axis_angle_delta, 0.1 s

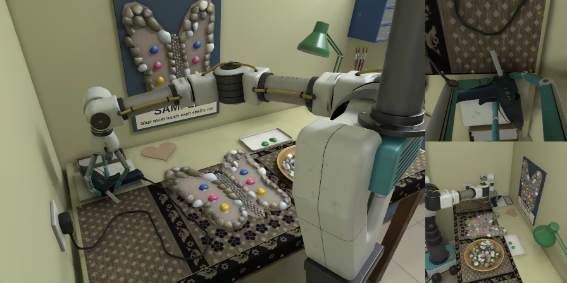R 690 137 30, 7 4 -100, 73 68 8, 61, tips 0 -21 198, 37 21 199, -42 22 199. Base. Camera -68 417 645, 61 -60 -52, -70 -71 0

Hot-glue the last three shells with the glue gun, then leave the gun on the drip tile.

position: 0.0 0.0 0.1; gripper: 6.0; thumb: 0.0 -0.1 0.0; index: 0.1 0.0 0.0; middle: 0.0 0.1 0.0
base: 0.0 0.0 0.0
